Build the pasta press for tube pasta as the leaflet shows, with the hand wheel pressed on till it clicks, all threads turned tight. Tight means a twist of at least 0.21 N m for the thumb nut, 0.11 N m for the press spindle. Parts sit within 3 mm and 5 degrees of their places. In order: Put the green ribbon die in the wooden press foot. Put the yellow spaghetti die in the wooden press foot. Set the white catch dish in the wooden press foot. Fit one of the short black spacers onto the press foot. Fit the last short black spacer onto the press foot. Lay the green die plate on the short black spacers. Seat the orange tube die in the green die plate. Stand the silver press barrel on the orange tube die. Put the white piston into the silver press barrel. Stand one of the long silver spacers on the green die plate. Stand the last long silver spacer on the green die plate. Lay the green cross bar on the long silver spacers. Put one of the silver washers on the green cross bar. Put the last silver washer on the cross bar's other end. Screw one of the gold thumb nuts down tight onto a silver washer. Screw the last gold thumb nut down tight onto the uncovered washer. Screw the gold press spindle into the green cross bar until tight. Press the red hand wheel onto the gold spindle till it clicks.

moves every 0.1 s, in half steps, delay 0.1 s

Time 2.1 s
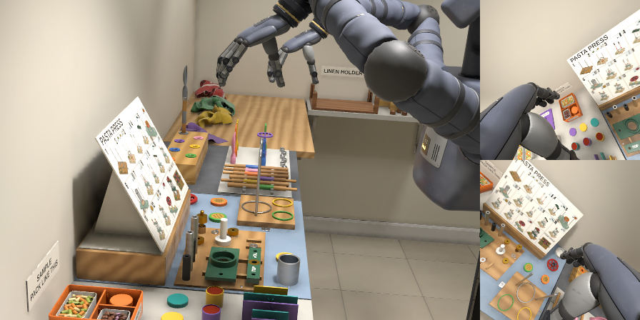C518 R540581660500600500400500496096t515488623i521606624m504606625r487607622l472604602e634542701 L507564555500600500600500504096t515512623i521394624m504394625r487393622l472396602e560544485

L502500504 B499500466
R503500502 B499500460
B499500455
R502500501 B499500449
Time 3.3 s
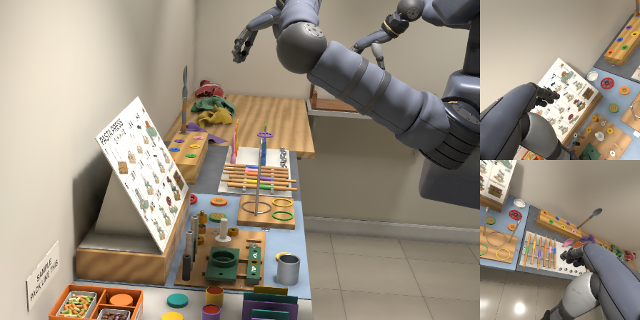C518 R599581699500600500412500547096t515488623i521606624m504606625r487607622l472604602e697542689 L518564625500600500589500454096t515512623i521394624m504394625r487393622l472396602e529544535

B498500418
B498500417
B498500417
B498500418
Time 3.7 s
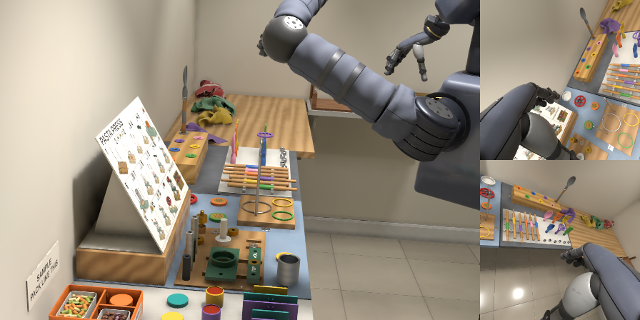C518 R633582705500600500426500567096t515488623i521606624m504606625r487607622l472604602e725542671 L535564654500600500574500433096t515512623i521394624m504394625r487393622l472396602e524544564

B498500420
B499500422
B499500424
B498500428
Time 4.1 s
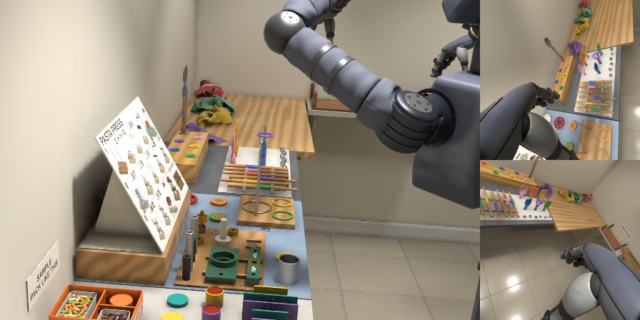C518 R666581704499600500445500583096t515488623i521606624m504606625r487607622l472604602e747542647 L559564678500600500555500417096t515512623i521394624m504394625r487393622l472396602e526544593

B498500432
B499500437
B499500441
R497500500 B498500447
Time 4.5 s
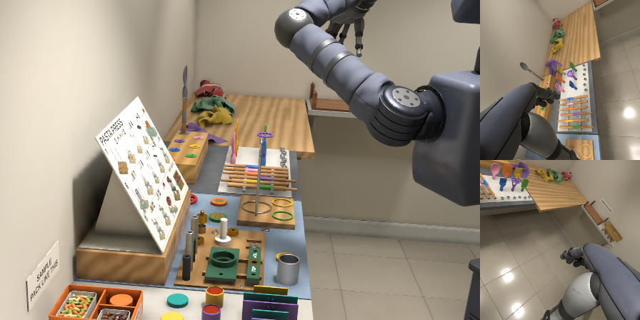C518 R692581696499600500463500593096t515488623i521606624m504606625r487607622l472604602e761542623 L583564692500600500537500407096t515512623i521394624m504394625r487393622l472396602e533544617

B499500452
L497500498 B499500459
B499500465
R497500500 B499500472
